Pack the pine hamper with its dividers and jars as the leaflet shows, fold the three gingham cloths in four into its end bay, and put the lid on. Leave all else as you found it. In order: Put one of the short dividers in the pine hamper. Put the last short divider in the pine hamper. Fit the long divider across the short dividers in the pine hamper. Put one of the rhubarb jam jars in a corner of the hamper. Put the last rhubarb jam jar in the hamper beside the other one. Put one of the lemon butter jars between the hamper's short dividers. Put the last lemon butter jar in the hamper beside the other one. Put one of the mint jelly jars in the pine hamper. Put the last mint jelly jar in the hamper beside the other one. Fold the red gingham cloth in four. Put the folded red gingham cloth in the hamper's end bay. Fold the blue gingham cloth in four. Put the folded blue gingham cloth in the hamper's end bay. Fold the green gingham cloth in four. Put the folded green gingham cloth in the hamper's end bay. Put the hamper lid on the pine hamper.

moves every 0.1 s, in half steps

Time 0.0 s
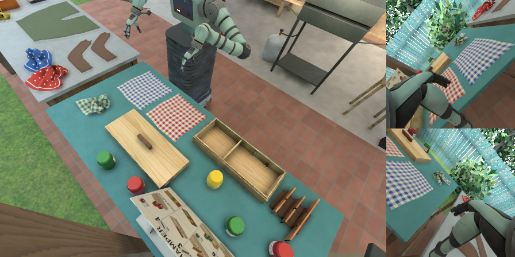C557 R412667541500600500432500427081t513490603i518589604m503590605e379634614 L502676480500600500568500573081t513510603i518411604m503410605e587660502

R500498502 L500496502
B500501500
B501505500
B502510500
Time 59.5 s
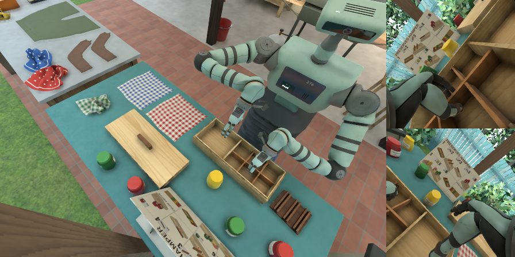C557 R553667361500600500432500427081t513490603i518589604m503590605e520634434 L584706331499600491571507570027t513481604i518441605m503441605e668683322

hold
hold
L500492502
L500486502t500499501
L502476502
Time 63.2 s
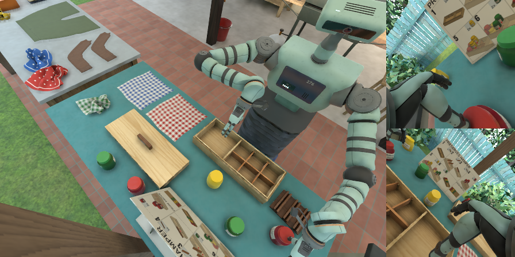C557 R553667362500600500432500427081t513490603i518589604m503590605e520634434 L596694247500600502552499586076t511506604i518417605m503417605e670661306

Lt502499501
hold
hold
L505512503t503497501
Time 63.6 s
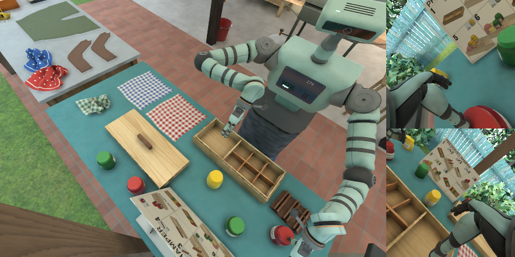C557 R553667362500600500432500427081t513490603i518589604m503590605e520634434 L596694246501600502552498586077t512506604i518417605m503417605e669661306

L505504503
L503490504
L503476504t502497500
L506468511
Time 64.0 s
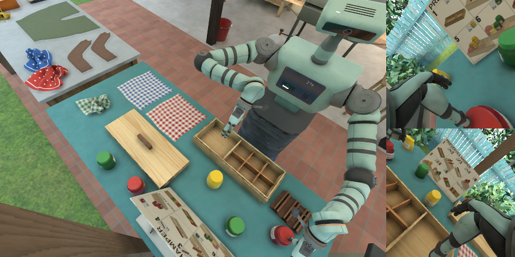C557 R553667361500600500432500427081t513490603i518589604m503590605e520634434 L596691246500600501551499586074t514503605i518417605m503417605e670661305

L509468521t499500500
L513480535t499502500
L516492542
L516498546
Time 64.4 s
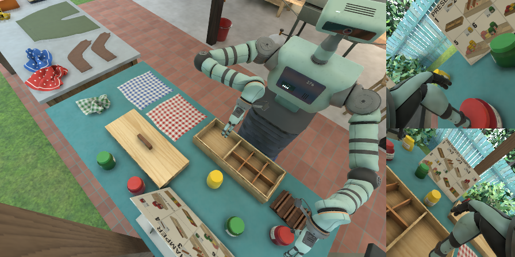C557 R553667361500600500432500427081t513490603i518589604m503590605e520634434 L599688254499600500551501586075t513505605i518417605m503417605e676662306

L516500544
L513500535
L507498523
L504496512
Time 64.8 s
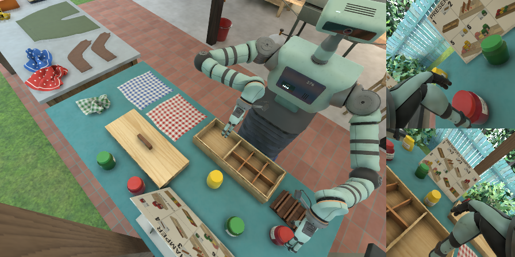C557 R553667361500600500432500427081t513490603i518589604m503590605e520634434 L601688260499600500552500586075t513505605i518417605m503417605e680665307

hold
hold
L501502504
L503508504
L503514504
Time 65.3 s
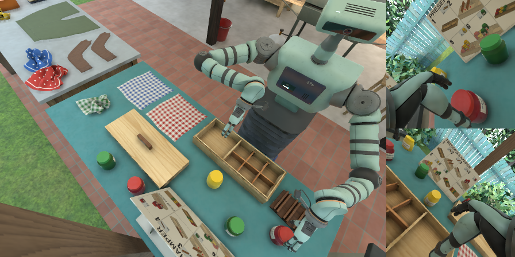C557 R553667361500600500432500427081t513490603i518589604m503590605e520634434 L601690260500600500552500586075t513505605i518417605m503417605e681666307

L503520504500500498500
L503522504
L501520504
L501516504
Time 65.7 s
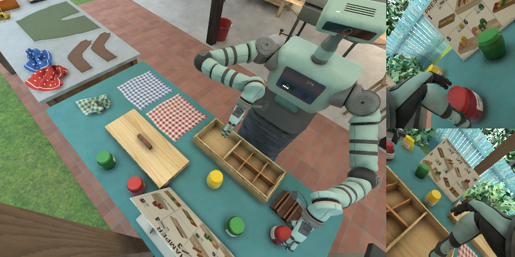C557 R553667361500600500432500427081t513490603i518589604m503590605e520634434 L602695261500600500551499586075t513505605i518417605m503417605e681667309

L500510502
L500504502
hold
hold
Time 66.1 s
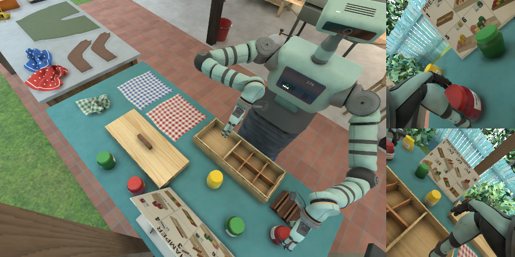C557 R553667361500600500432500427081t513490603i518589604m503590605e520634434 L601697261500600500552499586075t513505605i518417605m503417605e681668309

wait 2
Lt499498500i500502500m500503500
Lt499496500i500505500m500505500
Lm500505500
Lt500497500i500504500m500505500
Lt500497500i500504500m500505500
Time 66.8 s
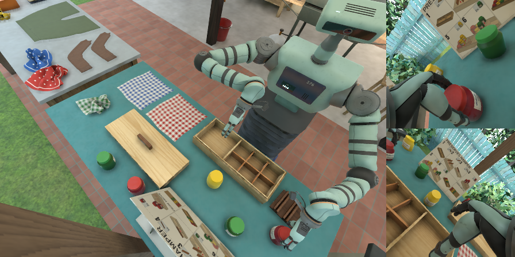C557 R553667361500600500432500427081t513490603i518589604m503590605e520634434 L601697261500600500552499586066t513501605i518422605m503422605e681668309

Li500504500m500505500
Lt500498499i500504500m500505500
Lt500498499i500504500m500500501
Lt500497500i500505500m500499500
Lt500495500i500499500
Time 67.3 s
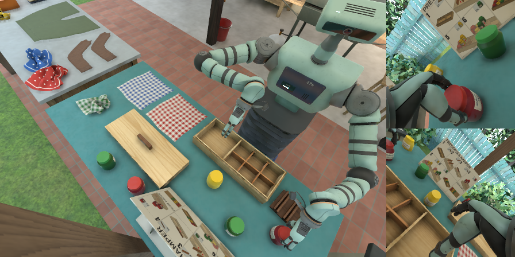C557 R553667361500600500432500427081t513490603i518589604m503590605e520634434 L601697261500600500552499586058t513496604i518427605m503425606e681668309

Lt500494500
hold
Lt500495500
Lt500495500
Lt500499500
Lt501486499i500510500m500505500
Lt502471494i499520499m500511499
Lt503461488i499526496m500514498
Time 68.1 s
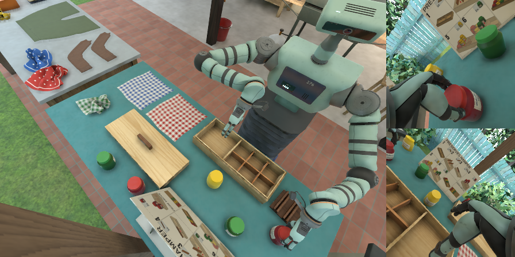C557 R553667361500600500432500427081t513490603i518589604m503590605e520634434 L602697261500600500552499586050t513489605i518427606m503426605e681668309

hold
Lt503461486i499526495m501515497
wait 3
L502492502
L502484502
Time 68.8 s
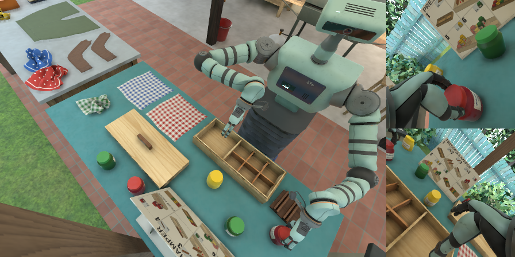C557 R553667361500600500432500427081t513490603i518589604m503590605e520634434 L602696261501600500551499586048t513488605i517428606m503427605e681668309

L500474502
L501464504
L501452508
L502446512
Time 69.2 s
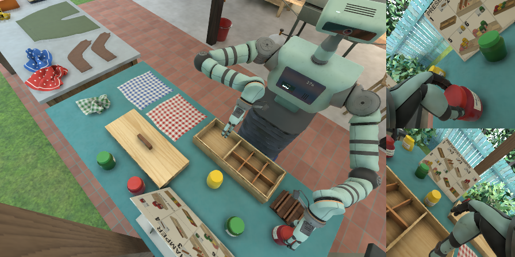C557 R553667361500600500432500427081t513490603i518589604m503590605e520634434 L602690261500600500551499586048t513488605i517428606m503427605e681666308

L502444518
L505446525
L507448533500502500500
L505450538500506500500
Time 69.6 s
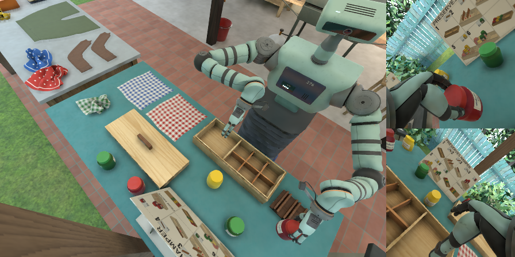C557 R553667361500600500432500427081t513490603i518589604m503590605e520634434 L603680266500600500552500585048t513488605i517428606m503427605e682663306

L505460538500512500500
L505472538500518500500
L505482538500524500500
L505490536500528500500
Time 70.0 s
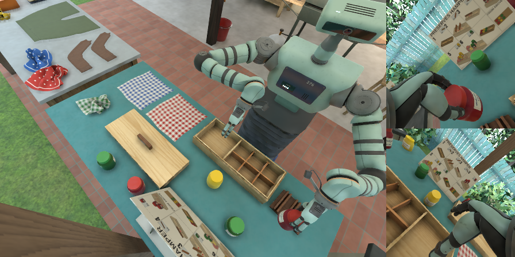C557 R553667361500600500432500427081t513490603i518589604m503590605e520634434 L603674274500600500562500578048t513488605i517428606m503427605e685661305

L503494534500530500500
L503494534502530500500
L503496536502530500500
L505496536500530500500
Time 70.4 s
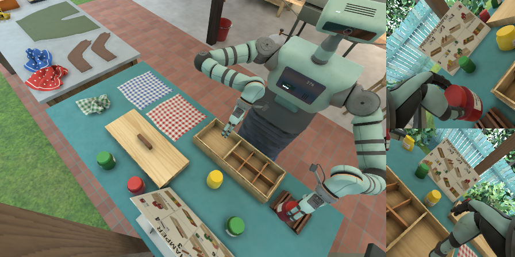C557 R553667361500600500432500427081t513490603i518589604m503590605e520634434 L604674281500600500579500562048t513488605i517428606m503427605e688662306

L505494536500530500500
L505494534500530500500
L503494534500530500500
L503494534500530500500
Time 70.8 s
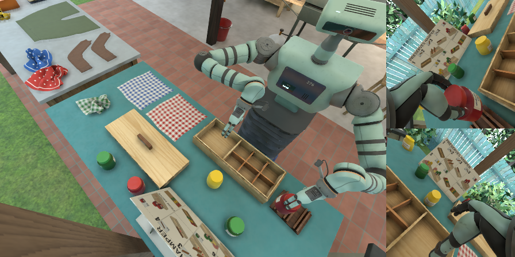C557 R553667361500600500432500427081t513490603i518589604m503590605e520634434 L605674288500600499591500542048t513488605i517428606m503427605e691663307

L503494536502530500500
L505494536502530500500
L505494534500530500500
L503494534500530500500
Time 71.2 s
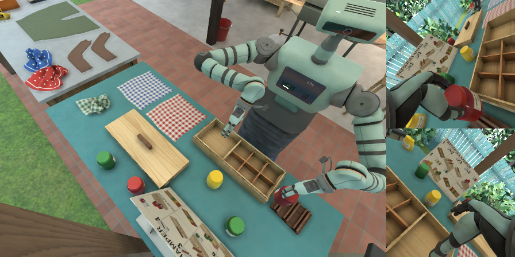C557 R553667361500600500432500427081t513490603i518589604m503590605e520634434 L605674295500600500598500520048t513488605i517428606m503427605e693664307

L503496534500530500500
L505496534500530500500
L505494536500530500500
L503494536500530500500e492508503
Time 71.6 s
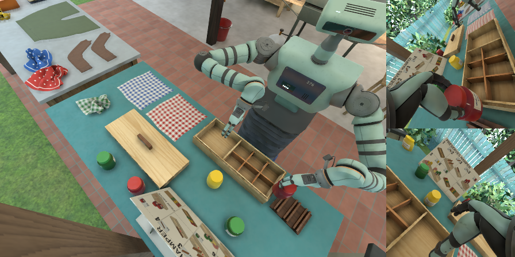C557 R553667361500600500432500427081t513490603i518589604m503590605e520634434 L606674302500600500600500497048t513488605i517428606m503427605e693664308

L503494534502530500500
L505494534502530500500
L505494534500530500500
L503496534500530500500
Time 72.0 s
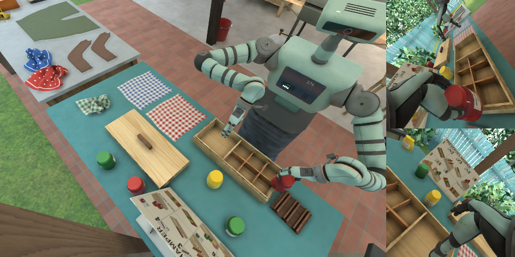C557 R553667361500600500432500427081t513490603i518589604m503590605e520634434 L606674309500600500597500474048t513488605i517428606m503427605e692665308

L503496536500530500500
L505494536500530500500
L505494534502530500500e486506500
L502496532502526500500
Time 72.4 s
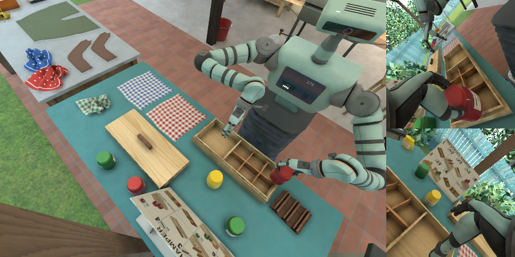C557 R553667361500600500432500427081t513490603i518589604m503590605e520634434 L607674317500600500588500453048t513488605i517428606m503427605e690665308

L502502530500520500500
L502504528500514500500
L501506522
L500506518500502500500
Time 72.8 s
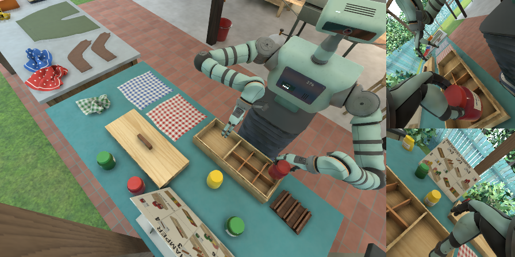C557 R553667361500600500432500427081t513490603i518589604m503590605e520634434 L607676322500600500582500443048t513488605i517428606m503427605e689667308

L502504512
L501502508
hold
hold
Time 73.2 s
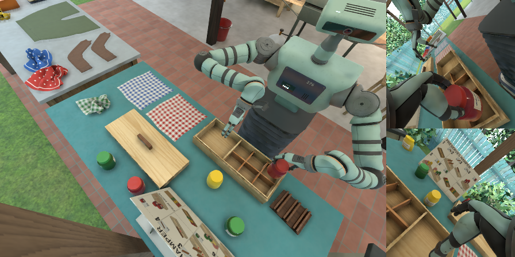C557 R553667361500600500432500427081t513490603i518589604m503590605e520634434 L607678324500600500582500443048t513488605i517428606m503427605e689668309

hold
hold
hold
L501494504
hold
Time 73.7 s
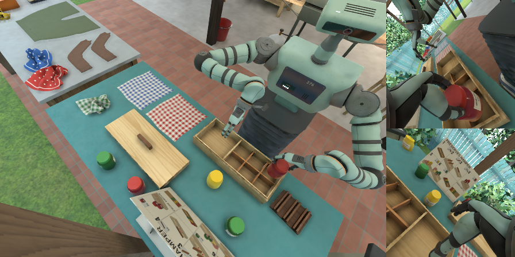C557 R553667361500600500432500427081t513490603i518589604m503590605e520634434 L607677324500600500582500443048t513488605i517428606m503427605e689668309

hold
L500496502
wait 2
L500496502
L500500502
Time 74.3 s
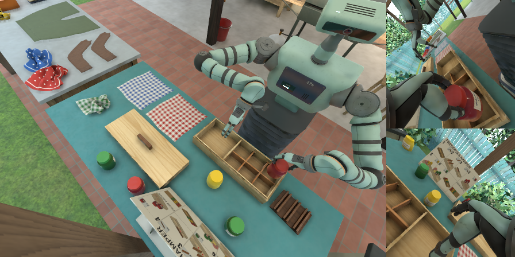C557 R553667361500600500432500427081t513490603i518589604m503590605e520634434 L607678324500600500582500443048t513488605i517428606m503427605e688668309

L503502504
L503504504
L500506502
L500506502
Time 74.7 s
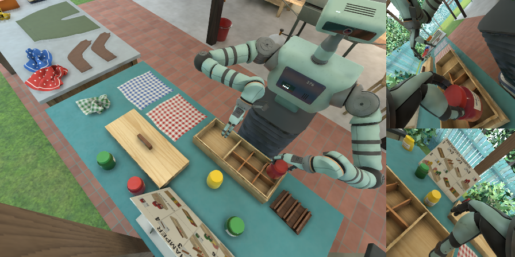C557 R553667361500600500432500427081t513490603i518589604m503590605e520634434 L607680324500600500582500443048t513488605i517428606m503427605e689669310

L502506502
L502504502
L500504502
L500506502
